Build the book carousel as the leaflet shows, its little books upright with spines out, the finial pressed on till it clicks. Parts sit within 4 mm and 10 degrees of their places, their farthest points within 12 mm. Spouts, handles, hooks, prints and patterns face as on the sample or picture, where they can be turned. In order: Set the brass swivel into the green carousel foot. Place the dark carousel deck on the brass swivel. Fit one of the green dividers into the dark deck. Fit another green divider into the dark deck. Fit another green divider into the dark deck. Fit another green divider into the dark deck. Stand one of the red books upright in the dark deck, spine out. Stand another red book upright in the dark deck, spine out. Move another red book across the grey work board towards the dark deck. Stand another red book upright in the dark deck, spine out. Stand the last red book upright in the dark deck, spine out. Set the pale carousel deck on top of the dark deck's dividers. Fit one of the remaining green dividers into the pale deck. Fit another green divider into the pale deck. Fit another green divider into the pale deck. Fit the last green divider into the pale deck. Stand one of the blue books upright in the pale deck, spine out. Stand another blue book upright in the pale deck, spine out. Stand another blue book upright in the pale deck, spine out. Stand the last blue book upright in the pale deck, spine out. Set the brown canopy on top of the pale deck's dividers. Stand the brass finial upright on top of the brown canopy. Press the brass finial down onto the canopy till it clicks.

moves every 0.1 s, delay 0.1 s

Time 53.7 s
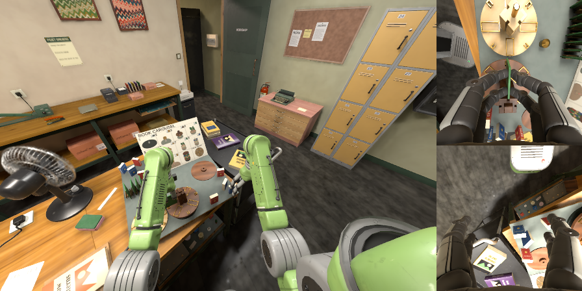C540 R535648348500600500403500477126t518426647i518574647m482574647r482426647e543613277 L444653341490599503447492584000t519507646i518492646m482492646r482507646e450618266 E486540

L504499501
L504500501
L502499500501500499500
L501499500502500498500
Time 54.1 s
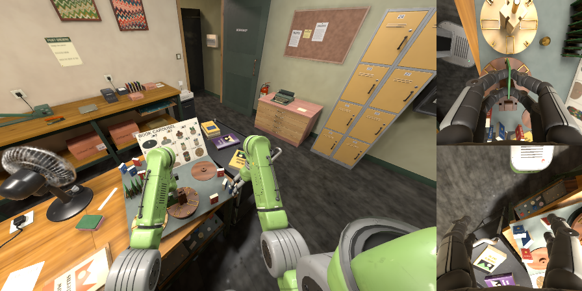C540 R535648348500600500403500477126t518426647i518574647m482574647r482426647e543613277 L445653342490599503447492585000t519507646i518492646m482492646r482507646e450618267 E486540

L500499499502500497500
L500500498502500497500
L499500498502500497500
hold
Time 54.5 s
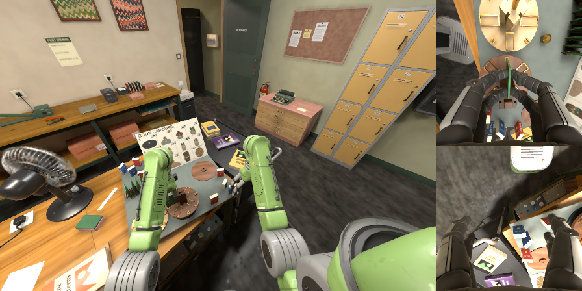C540 R535648348500600500403500477126t518426647i518574647m482574647r482426647e543613277 L445653342494600506447491584000t519507646i518492646m482492646r482507646e450619266 E486540

L500500499501500498500
L500500499501500498500
L500501499
L500502499501500499500
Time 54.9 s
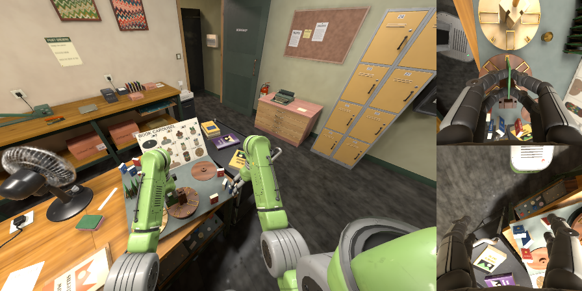C540 R535648348500600500403500477126t518426647i518574647m482574647r482426647e543613277 L445654342497600507447492584000t519507646i518492646m482492646r482507646e449621266 E486540

L500503499
L500504498500500500500
L500504499
L500504499500500501500
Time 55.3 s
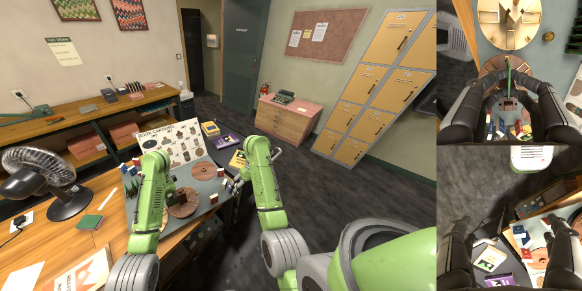C540 R535648348500600500403500477126t518426647i518574647m482574647r482426647e543613277 L445655342497600508447492584000t519507646i518492646m482492646r482507646e449622265 E486540

L500503499
hold
hold
hold
Lt500495498i500509496m500508497r500493497
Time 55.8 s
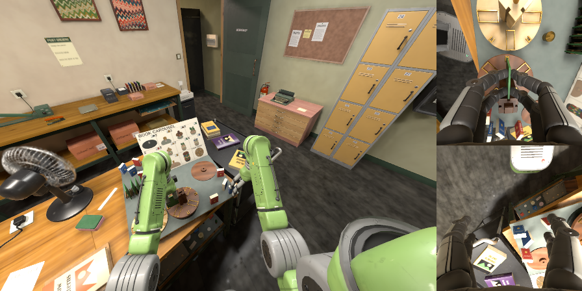C540 R535648348500600500403500477126t518426647i518574647m482574647r482426647e543613277 L445656342496600508447491584000t519507646i518492647m482492646r482507646e449622265 E486540

Lt500501500i500501500m500501500r500499500
Li500499500m500499500r500501500
Lt500501500i500498500m500498500r500501500
Lt500502500i500498500m500498500r500502500
Lt500503500i500497500m500497500r500503500
Lt500505500i500495500m500495500r500505500
Lm500497500
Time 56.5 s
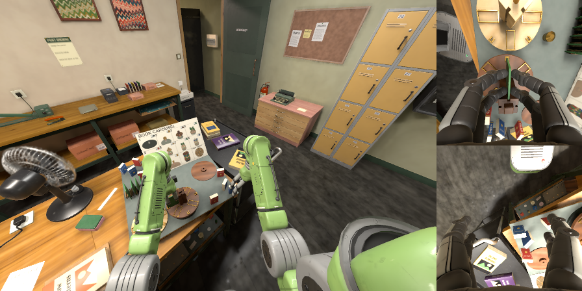C540 R535648348500600500403500477126t518426647i518574647m482574647r482426647e543613277 L445656342496600508447491584006t519511646i518489647m482488646r482510647e449623265 E486540

hold
Li500499500r500502500
L500496499
L500489499
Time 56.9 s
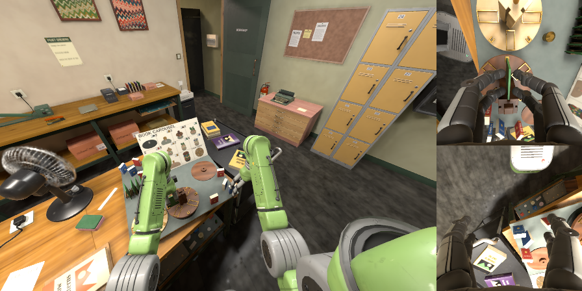C540 R535648348500600500403500477126t518426647i518574647m482574647r482426647e543613277 L445656342496600508447491584013t519514646i518485647m482486646r482514647e449622265 E486540

L500485499e500484502
L500486499499501500500e500482502
L497488503499505499500e498483506
L491489510499510499500e495483513
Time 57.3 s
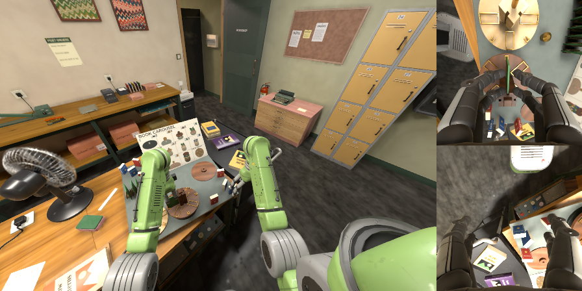C540 R535649348500600500403500477126t518426647i518574647m482574647r482426647e543614277 L445652342496600507448492585013t519514646i518485647m482486646r482514647e449617266 E486540

L486489518498516499500
L482491524496523499500
L481494527495526498500
L482495526496524499500
